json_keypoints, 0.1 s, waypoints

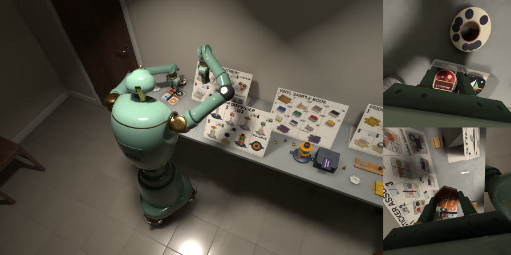R 459 -234 333, 1 1 -100, -100 -1 -1, 51. L 595 108 19, 1 2 -100, -22 -97 -2, 47. Base. Camera -712 -774 1455, 54 32 -78, 42 -90 -7
{"right": {"points": [457.4, -235.3, 452.9, 494.5, -233.8, 333.3, 423.1, -234.2, 332.5]}, "left": {"points": [593.1, 105.9, 138.7, 587.1, 75.5, 18.0, 602.1, 141.3, 19.5]}, "base": [0.0, 0.0, 0.000]}

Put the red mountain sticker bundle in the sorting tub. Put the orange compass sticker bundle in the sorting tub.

{"right": {"points": [457.5, -234.5, 452.8, 489.2, -233.4, 333.0, 427.6, -233.2, 332.6]}, "left": {"points": [595.4, 104.9, 144.8, 590.0, 74.6, 24.0, 604.5, 140.6, 25.7]}, "base": [0.1, 0.5, 0.000]}
